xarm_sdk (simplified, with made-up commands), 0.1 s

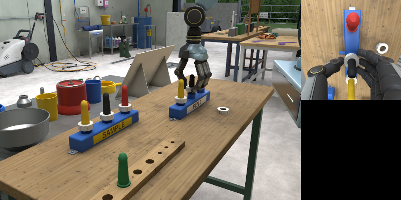R 440 -347 102, 1 0 -100, -93 38 0, 41, tips 0 -31 176, 30 26 178, 0 33 178, -30 25 177. Base. Camera 349 837 425, 21 -93 -31, -98 -22 0
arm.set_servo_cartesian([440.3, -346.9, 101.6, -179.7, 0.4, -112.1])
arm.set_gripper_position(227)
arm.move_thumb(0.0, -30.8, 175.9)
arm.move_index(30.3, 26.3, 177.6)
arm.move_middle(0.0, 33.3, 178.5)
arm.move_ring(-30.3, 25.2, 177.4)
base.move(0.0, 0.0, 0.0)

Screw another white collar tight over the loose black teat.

arm.set_servo_cartesian([440.1, -346.1, 93.4, -179.6, 0.2, -112.1])
arm.set_gripper_position(142)
arm.move_thumb(0.0, -25.8, 174.8)
arm.move_index(30.3, 25.8, 177.1)
arm.move_middle(0.0, 24.3, 176.5)
arm.move_ring(-30.3, 25.1, 177.5)
base.move(0.1, 0.0, 0.0)
